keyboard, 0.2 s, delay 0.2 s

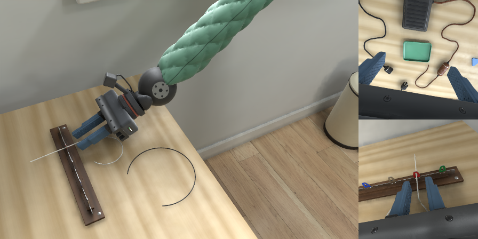R -182 603 476, -80 41 -44, -48 0 88, 26. L 27 386 -109, 0 100 0, -40 0 92, 110. Camera 1416, 5 74 67, 100 -7 0

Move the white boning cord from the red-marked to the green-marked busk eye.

R> a1 s1 L> d1
